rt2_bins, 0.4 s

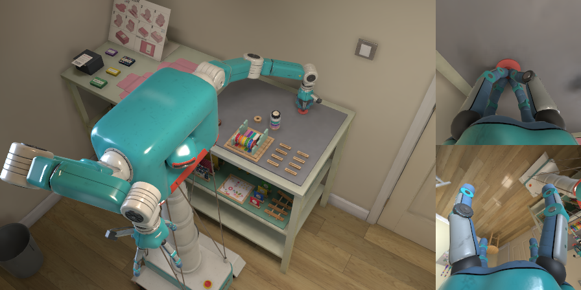R 317 -385 509, 0 0 -100, 0 100 0, 126, tips 0 -73 123, 72 0 123, 0 72 123, -72 0 123. L 239 757 38, 0 0 -100, 39 -92 0, 5, tips 0 8 124, 9 0 125, 0 -10 124, -9 0 124. Base. Camera 733 -674 1443, -38 53 -75, 83 55 -3

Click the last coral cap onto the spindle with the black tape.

0 128 128 128 128 128 128 0 128 128 128 128 128 128 128 128 128 128 128 128 122 110 160 125 134 117 255 128 122 125 118 128 122 128 138 122 138 128 122 128 128 128
